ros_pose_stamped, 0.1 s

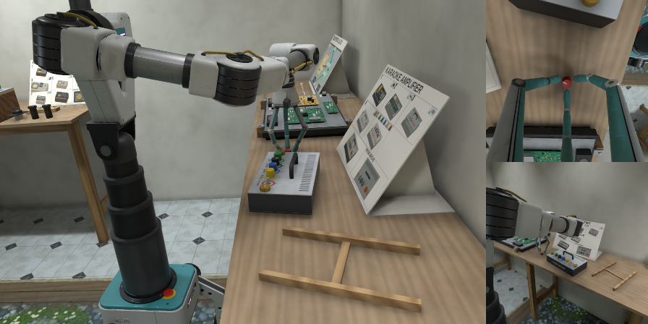R 501 162 24, 0 0 -100, -90 43 0, 30, tips 0 -22 199, 19 11 200, -18 11 199. Base. Camera 549 -999 471, -16 91 -38, 99 13 -9
pose: {position: {x: 0.5007, y: 0.1616, z: 0.0237}, orientation: {x: -0.535, y: 0.845, z: 0.000, w: 0.001}}
gripper: {position: 0.0303}
thumb: {thumb_x: 0.0000, thumb_y: -0.0216, thumb_z: 0.1994}
index: {index_x: 0.0189, index_y: 0.0110, index_z: 0.1996}
middle: {middle_x: -0.0184, middle_y: 0.0106, middle_z: 0.1990}
base: {forward: 0.0000, left: 0.0000, turn_left: 0.000}

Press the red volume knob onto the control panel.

pose: {position: {x: 0.5013, y: 0.1619, z: 0.0152}, orientation: {x: -0.535, y: 0.845, z: 0.000, w: 0.002}}
gripper: {position: 0.0305}
thumb: {thumb_x: 0.0000, thumb_y: -0.0213, thumb_z: 0.1999}
index: {index_x: 0.0189, index_y: 0.0109, index_z: 0.1997}
middle: {middle_x: -0.0183, middle_y: 0.0104, middle_z: 0.1989}
base: {forward: 0.0000, left: -0.0001, turn_left: 0.000}
